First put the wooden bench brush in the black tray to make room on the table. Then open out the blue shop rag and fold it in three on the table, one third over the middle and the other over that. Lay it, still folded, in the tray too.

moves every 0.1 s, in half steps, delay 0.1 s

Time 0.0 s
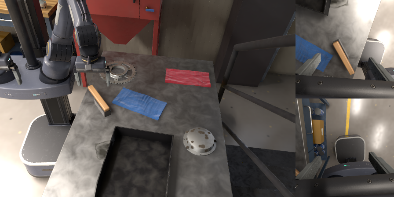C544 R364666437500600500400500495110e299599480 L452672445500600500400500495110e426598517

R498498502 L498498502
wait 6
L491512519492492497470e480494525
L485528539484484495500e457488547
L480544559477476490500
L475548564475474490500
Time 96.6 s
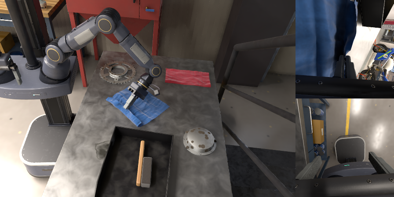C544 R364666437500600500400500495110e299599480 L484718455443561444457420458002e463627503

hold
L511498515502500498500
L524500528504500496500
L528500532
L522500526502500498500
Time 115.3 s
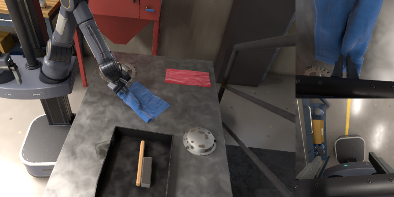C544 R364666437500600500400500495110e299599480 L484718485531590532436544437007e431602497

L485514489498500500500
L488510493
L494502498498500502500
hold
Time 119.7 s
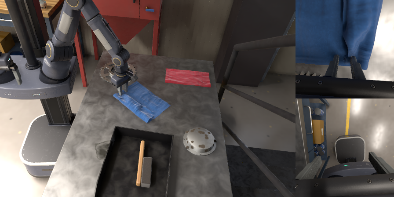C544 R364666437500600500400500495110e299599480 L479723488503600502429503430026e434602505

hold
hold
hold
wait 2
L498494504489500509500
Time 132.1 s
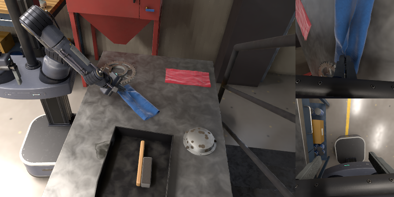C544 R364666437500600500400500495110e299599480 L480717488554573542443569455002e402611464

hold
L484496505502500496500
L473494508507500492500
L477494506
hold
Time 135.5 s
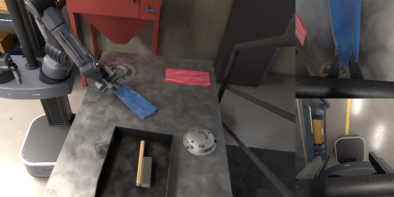C544 R364666437500600500400500495110e299599480 L475710482549581533430559460020e404600481

L524466478503532516500
L523470480503532516500
L523476480501532516500
L528482478501532516500
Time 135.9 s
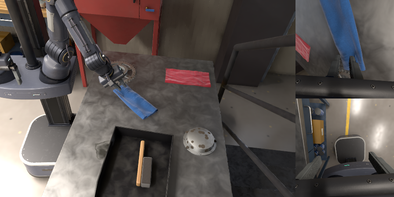C544 R364666437500600500400500495110e299599480 L480703477545586523415549480020e414596500

L530486478501532516500
L532492478501532514500
L532496478501532514500
L534500478501532516500
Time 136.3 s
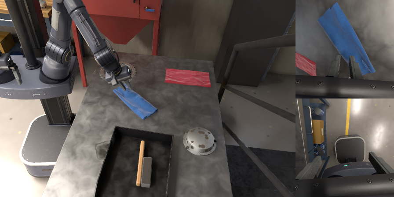C544 R364666437500600500400500495110e300599480 L487701472539591514408539502020e421597506

L534500478501532516500
L534500478501532516500
L534500478501534516500
L534502478501532516500
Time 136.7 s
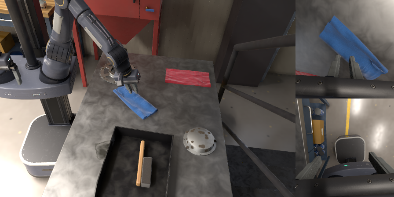C544 R364666437500600500400500495110e299599480 L495701466529595507407526525020e424599499

L534502478501532516500
L534502478501532514500
L534500478501534514500
L531500480501532516500
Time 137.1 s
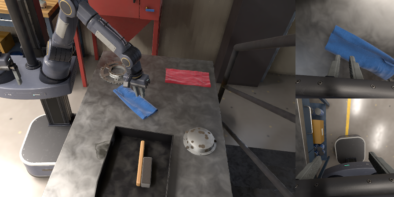C544 R364666437500600500400500495110e299599480 L503702461518598502413515547020e431604492

L533502480501532516500
L533502480501532516500
L531500482501530514500
L525500484499526512500
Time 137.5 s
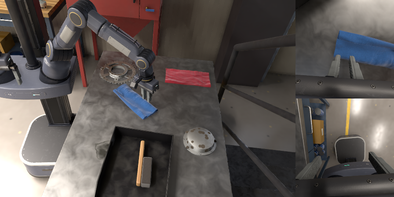C544 R364666437500600500400500495110e299599480 L511703456506600500426504567020e440611486

L517498489499520510500
L508498497
L502498500
hold
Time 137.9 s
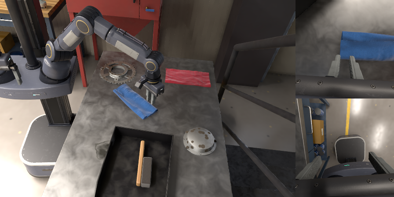C544 R364666437500600500400500495110e299599480 L514703454500600500434500575020e446617483

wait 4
L498496504
hold
hold
hold
L494520498500500500518
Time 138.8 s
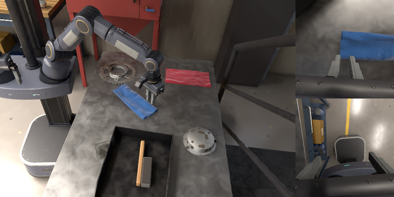C544 R364666437500600500400500495110e299599480 L514703454500600500434500575020e446617483

L490544493
L490562493
L492568497
L494560500
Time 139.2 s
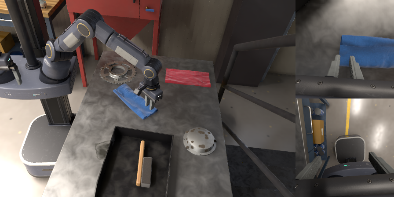C544 R364666437500600500400500495110e299599480 L513714453500600500434500575028e448620481

L496544500
L498526502
L498516502
L498508502
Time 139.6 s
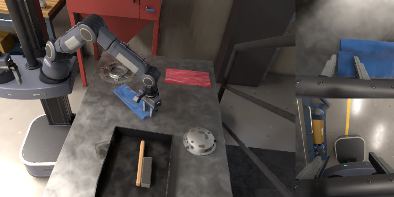C544 R364666437500600500400500495110e299599480 L513723453500600500434500575038e450624479

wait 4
L498500502
L498502502
hold
L498504502
hold
hold
L498504502500500500462
L498502502
hold
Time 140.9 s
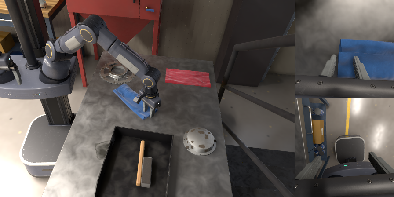C544 R364666437500600500400500495110e299599480 L513724453500600500434499575038e451624478

hold
hold
hold
hold
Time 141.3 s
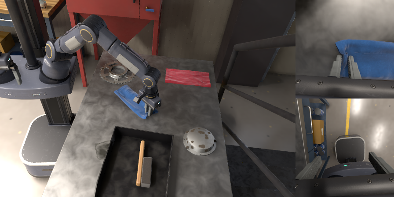C544 R364666437500600500400500495110e299599480 L513723453500600500434500575004e451624479

hold
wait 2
L494470506
L489440511
L485412515498498500500
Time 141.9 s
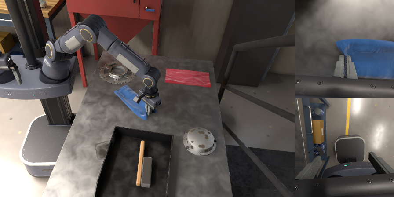C544 R364666437500600500400500495110e299599480 L512722453500600500434499575004e450623479

L481398519498496502500
L478392523500494504500
L476390524500490506500
L474392526497486510500
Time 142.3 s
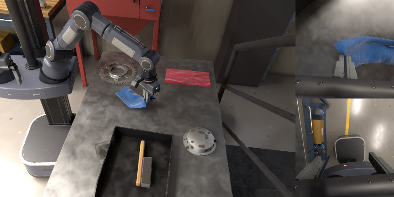C544 R364666437500600500400500495110e299599480 L509701456499600499432500574004e443613487

L470394528497484512500
L470396526497484512500
L471396520497482512500
L474412500497476516500
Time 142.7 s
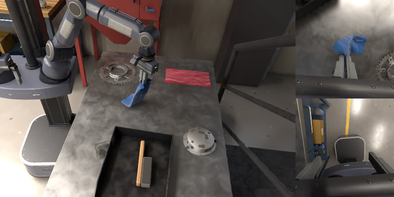C544 R364666437500600500400500495110e299599480 L503677462491600497424496565004e438606496

L475426478495472520500
L479444460495470520500
L483458453495470520500
L484462449492468522500
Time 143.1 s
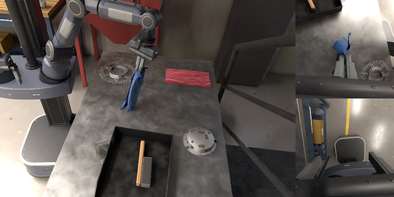C544 R364666437500600500400500495110e299599480 L498660457478597490413486547004e440608494

L484464449492468522500
L486464449493470520500
L486464447493470520500
L486466449495470520500
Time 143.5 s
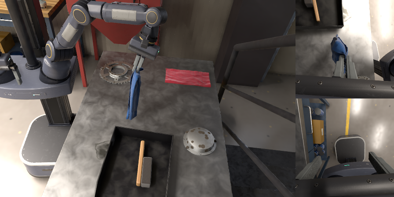C544 R364666437500600500400500495110e299599480 L495653446468593480408475529004e443612490

L485468451495472520500e530524498
L486470449493472520500e532522508
L488470445493468520500e526524500
L486478439495468520500
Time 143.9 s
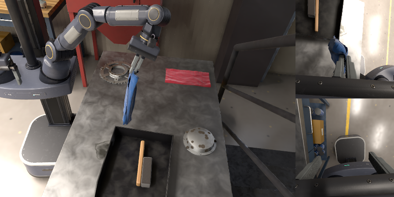C544 R364666437500600500400500495110e299598480 L493646434461586468408462510004e449617489

L483486431495468520500
L483494427493470520500
L483498425492468522500
L485500425492468522500
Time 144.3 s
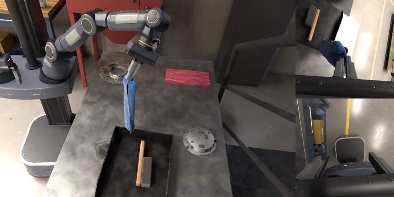C544 R364666437500600500400500495110e299599480 L490643419457579455415448491004e451621486

L485500425493468520500
L483500423495468520500
L485498425495470520500
L487498425493470520500
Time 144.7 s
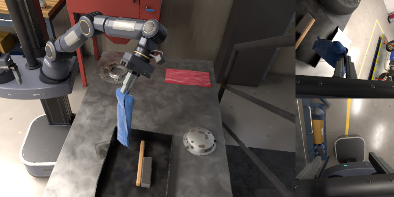C544 R364666437500600500400500495110e299599480 L487644402458570442429435474004e450622482

L485500423493468520500
L485500427495468518500
L487500427493470520500
L489500425493470520500
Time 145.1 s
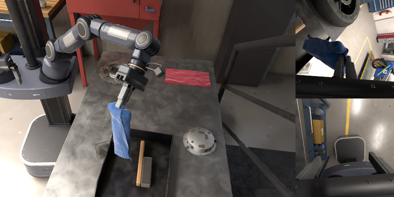C544 R364666437500600500400500495110e299599480 L484644385463561430447424462004e448622478

L489500423493468520500
L487500427493468520500
L487500427495468520500
L489510427495470518500
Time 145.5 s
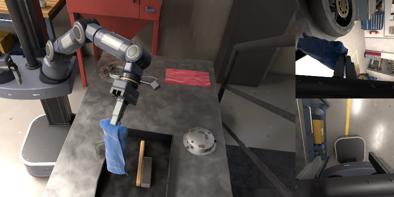C544 R364666437500600500400500495110e299599480 L481645367472552419469416456003e445624473

L489522427493470518500
L492536449495478514500
L494544477497488508500
L496534494
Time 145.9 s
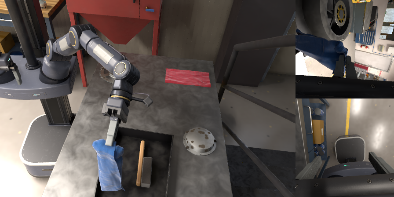C544 R364666437500600500400500495110e299599480 L480650352483546413490411455003e442627467

hold
hold
hold
hold
